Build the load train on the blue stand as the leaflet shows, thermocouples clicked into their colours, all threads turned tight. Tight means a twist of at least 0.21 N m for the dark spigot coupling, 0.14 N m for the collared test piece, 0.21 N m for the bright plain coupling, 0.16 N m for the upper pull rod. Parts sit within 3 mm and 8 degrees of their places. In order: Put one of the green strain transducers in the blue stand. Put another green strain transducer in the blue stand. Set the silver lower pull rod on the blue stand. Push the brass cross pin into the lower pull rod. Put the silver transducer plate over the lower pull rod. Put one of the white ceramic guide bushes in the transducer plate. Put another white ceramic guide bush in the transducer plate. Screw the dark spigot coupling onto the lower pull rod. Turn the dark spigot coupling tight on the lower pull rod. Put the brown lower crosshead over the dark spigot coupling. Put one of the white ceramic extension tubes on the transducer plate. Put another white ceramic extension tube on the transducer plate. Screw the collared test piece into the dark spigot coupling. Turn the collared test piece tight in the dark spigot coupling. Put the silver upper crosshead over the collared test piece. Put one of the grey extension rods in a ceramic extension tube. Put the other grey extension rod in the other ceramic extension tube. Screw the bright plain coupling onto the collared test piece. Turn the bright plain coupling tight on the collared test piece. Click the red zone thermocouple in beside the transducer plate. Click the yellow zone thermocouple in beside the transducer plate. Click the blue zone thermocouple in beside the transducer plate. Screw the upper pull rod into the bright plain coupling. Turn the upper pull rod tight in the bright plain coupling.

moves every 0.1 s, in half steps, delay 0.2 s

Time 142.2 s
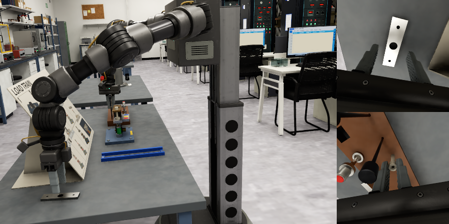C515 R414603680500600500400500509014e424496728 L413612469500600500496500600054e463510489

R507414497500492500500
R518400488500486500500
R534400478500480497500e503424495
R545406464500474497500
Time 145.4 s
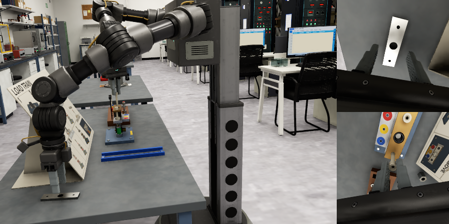C515 R434572616500600500423500436014e417473667 L413612469500600500496500600054e463510489

R501536502
R500548500
R500540500
R498522501
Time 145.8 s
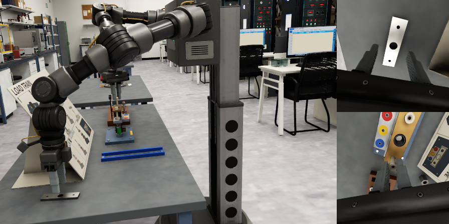C515 R435578616500600500423500436014e416478666 L413612469500600500496500600054e462510489

R501508502
hold
hold
hold
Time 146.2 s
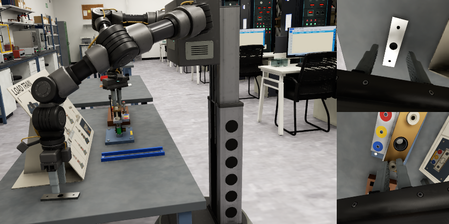C515 R435584616500600500423500436014e416483665 L413612469500600500496500600054e462510489

R500500500500498500512
hold
hold
hold
R500496500
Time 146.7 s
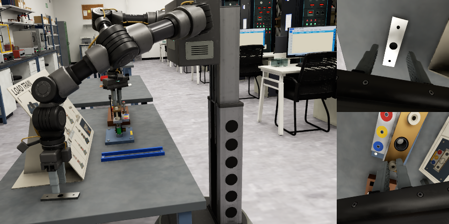C515 R435584616500600500424500436018e416483665 L413612469500600500496500600054e462510489

R500480503500502500500
R498462514500504500514
R499464547500510500500
R498478581500516500500
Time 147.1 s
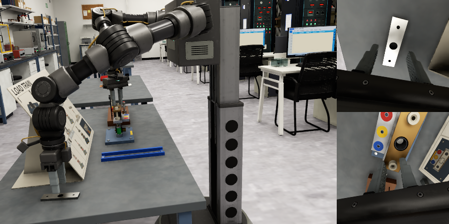C515 R435582617500600500423500436026e416482665 L413612469500600500496500600054e462510489

R496494603500524500500e493490593
R494504610500528500500e496496603
R495512612500530500500e501506607
R496516611502530499500e506512610
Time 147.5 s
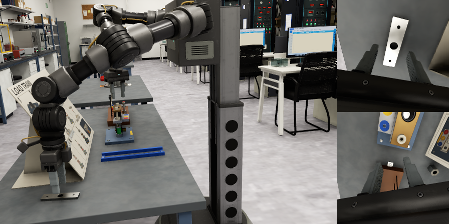C515 R434577631500600500417500445040e414477679 L413612469500600500496500600054e462510489

R496520611502532499500e513514612
R495524609500530500500
R496528601500526500500
R496534588500522500500
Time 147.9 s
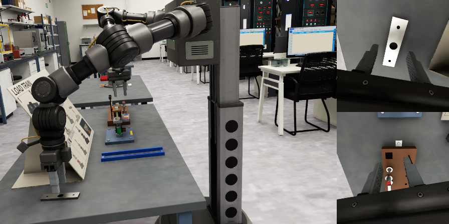C515 R433580654500600500407500464040e416479703 L413612469500600500496500600054e462510489

R499536565503516500500
R498532542503510500500
R501520520
R499508506500502500500
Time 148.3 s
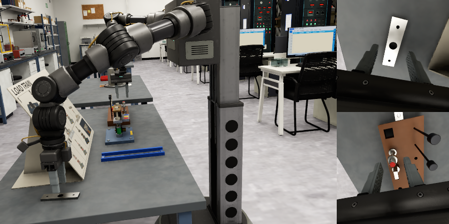C515 R433586671500600500402500479040e421485722 L413612469500600500496500600054e462510489

hold
hold
hold
R502522499498500501500
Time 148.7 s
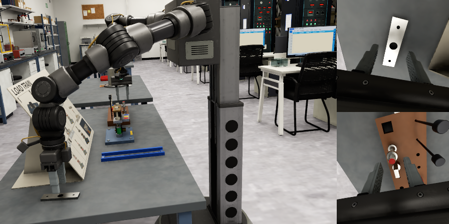C515 R432590675500600500402500482040e422487725 L413612469500600500496500600054e462510489

R503544497
R502550499e504558505
R500538500
R498526501
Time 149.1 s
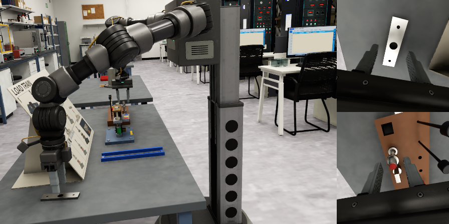C515 R433594674500600500402500482040e422491724 L413612469500600500496500600054e462510489

R500516500
hold
hold
hold
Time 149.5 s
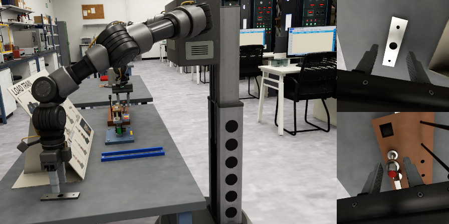C515 R433601674500600500402500482040e423498725 L413612469500600500496500600054e462510489

R500500500500500500460
hold
hold
hold
hold
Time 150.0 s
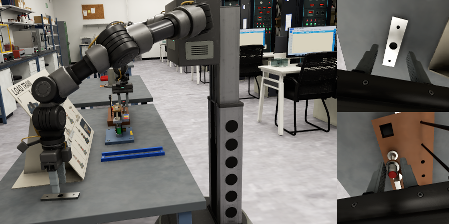C515 R433601674500600500402500482025e423499725 L413612469500600500496500600054e462510489

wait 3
R500482500
R500460497500498500500
R500440484500490500500
R503428469500480500500
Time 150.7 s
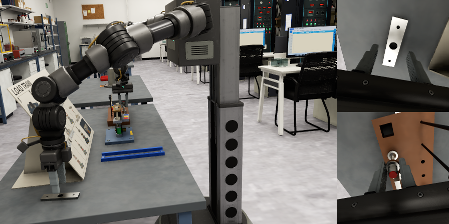C515 R433600674500600500402500482024e423498725 L413612469500600500496500600054e463510489

R505424442500464500500
R505424419500450500500
R506428408502440499500e474438398
R506432405502436499500e482436394
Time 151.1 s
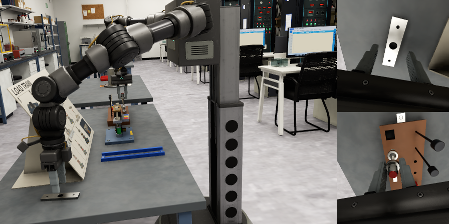C515 R433588670499600499404499472024e420488720 L413612469500600500496500600054e462510489

R505436404500430500500e490440398
R505438401498428501500
R507442400498428501500
R505448398500428500500
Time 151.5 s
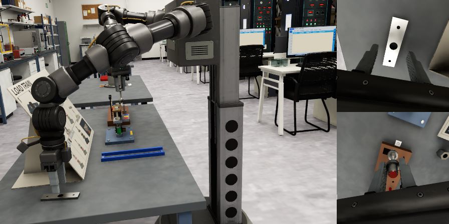C515 R434573651500600500425500434024e416475699 L413612469500600500496500600054e463510489

R504454394500430500500
R505460391500434500500
R507478397500444500500e519478405
R507498407499452498500e518492414
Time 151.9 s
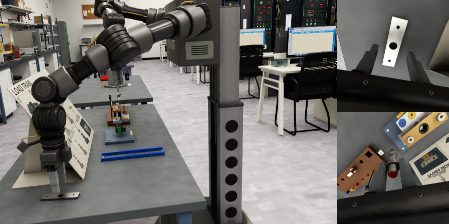C515 R435561627500600500474500403024e417466679 L413612469500600500496500600054e462510489

R505522437499464498500
R501534466498476501500
R498526488498488501500
hold
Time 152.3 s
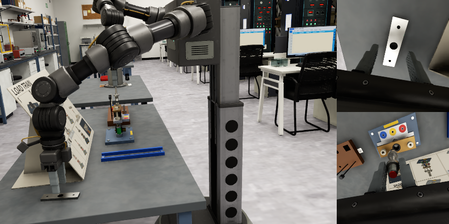C515 R436560608501600500509500400024e420464661 L413612469500600500496500600054e463510489

hold
hold
hold
R501510502
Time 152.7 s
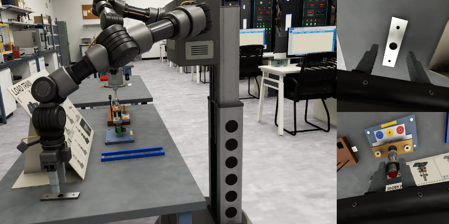C515 R436563607500600500514500401024e420467659 L412612469500600500496500600054e462510489

R501518502
R501520502499500498500
R500516500
R501516502
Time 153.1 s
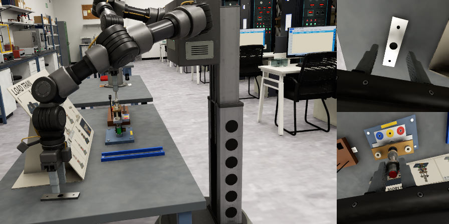C515 R436565607500600500514500401024e420468659 L413612469500600500496500600054e462510489

R501516502
R500514500
R500510500
hold
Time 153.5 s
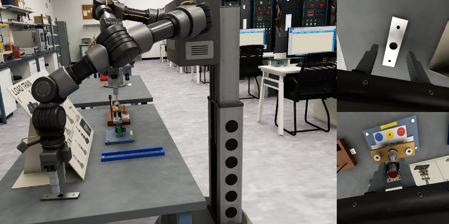C515 R436569607501600499514499401024e419471659 L413612469500600500496500600054e462510489

R500502500
hold
hold
R500502500500550500500
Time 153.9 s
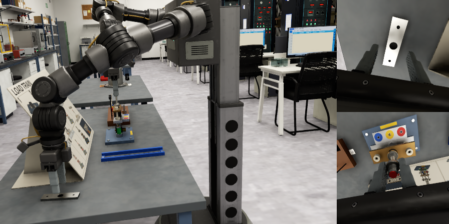C515 R436570607501600499514499401024e419472658 L413612469500600500496500600054e462510489

R501502502502600499500
R501502502502622499500
R501502502502624499500
R501502502502626499500e502500496
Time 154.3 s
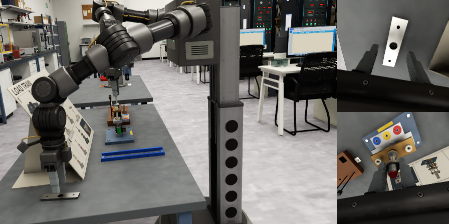C515 R436570607501600499481500402024e418474659 L413612469500600500496500600054e462510489

R501502502502626499500
R501502502502624499500e500506497
R503502500502624499500e500500497
R503502500502624496500e503492495
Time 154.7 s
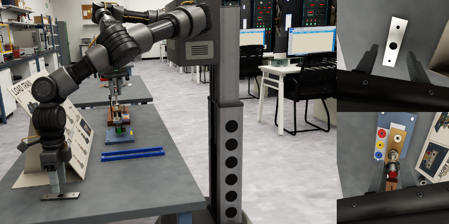C515 R436570607500600499417500444024e418476660 L413612469500600500496500600054e462510489

R504502502502624496500
R503502500500624497500e498510501
R503502500500624497500e500498500
R501500502500624497500
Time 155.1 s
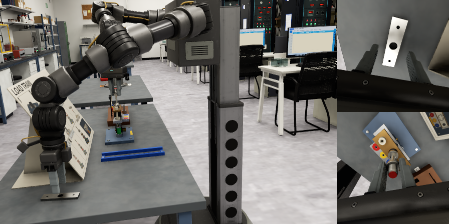C515 R436570607500600499404500529024e418476659 L413612469500600500496500600054e463510489

R501500502502624499500e498508501
R501500502502626499500e502496499
R501500502502624499500e503494495
R501500502502624499500
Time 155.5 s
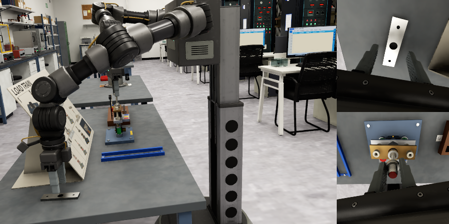C515 R436570607501600499474501596024e418476660 L413612469500600500496500600054e462510489

R501500502502624499500e500504497
R501500502502626499500e504496492
R501500502503626497500
R503500500503626497500e500502497
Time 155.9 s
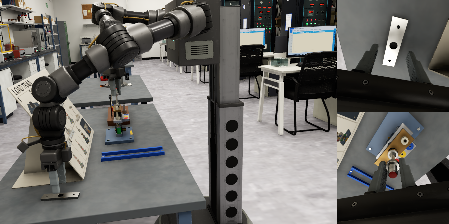C515 R436570607500600499558501581024e418476660 L413612469500600500496500600054e463510489

R500500500502624496500e503492495
R501500502500624497500
R503500500500622497500e497512505
R503500500500608497500
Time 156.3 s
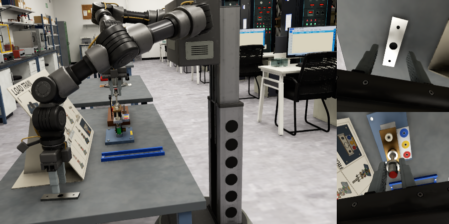C515 R436570607500600499600500505024e418476659 L413612469500600500496500600054e462510489

R502500499500592497500
R502500499500558497500
R500500500499526498500
hold
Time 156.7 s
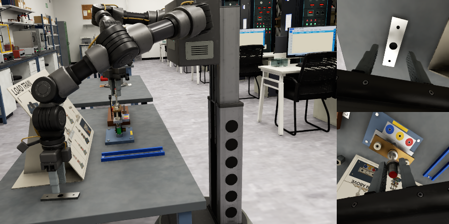C515 R436570607500600500574500433024e417478660 L413612469500600500496500600054e462510489

hold
R502500499500500500500
hold
hold
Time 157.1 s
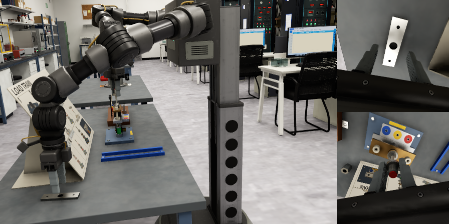C515 R436570607501600500566499425024e417479660 L413612469500600500496500600054e463510489

hold
R501502502499500498510
R501502502499500498509
hold
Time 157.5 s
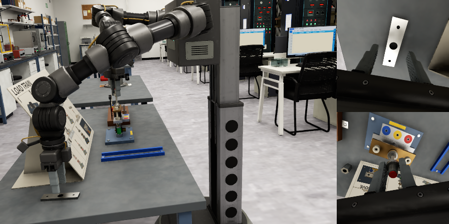C515 R436570607500600500566500425024e417479660 L413612469500600500496500600054e463510489

R500500500500500500500
R500498500500474500500
R500498500500426500500e503484495
R500500500498392501500
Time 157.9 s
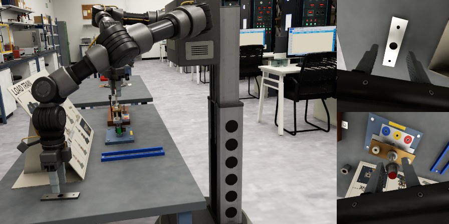C515 R436571607501600500567499426033e417480660 L413612469500600500496500600054e463510489

R500500500498380501500
R501500502498378501500e507478492
R500500500500376500500
R500500500500376500500
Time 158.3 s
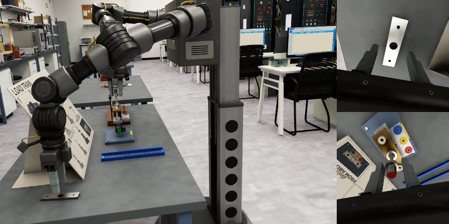C515 R436571607501600499600499492033e418477659 L413612469500600500496500600054e462510489

R500500500498378501500e506478495
R501498502498378501500
R501498502498376501500
R500498500498376501500e508478491
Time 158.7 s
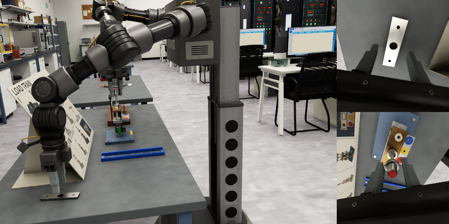C515 R436571607501600500569500572033e419472658 L413612469500600500496500600054e462510489

R498500501500376500500
R498500501500378500500
R500500500498378501500e511478488
R502500499498378501500
